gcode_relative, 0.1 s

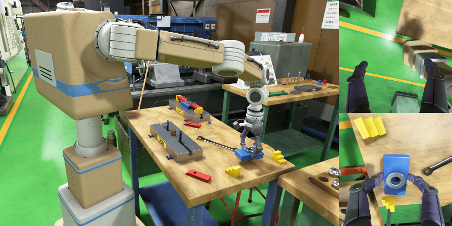R 460 -449 52, 0 0 -100, 44 90 0, 47, tips 0 -32 145, 0 32 146. L 325 398 241, 0 0 -100, 0 -100 0, 126, tips 0 75 146, 0 -74 147. Base. Camera -330 -846 520, 63 69 -35, 75 -67 1

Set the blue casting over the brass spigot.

T1 G91 G1 X-4.9 Y11.1 Z19.6 A0.0 B0.0 C5.5 S32.4
T1 M100 (index) 0.0 1.1 0.9
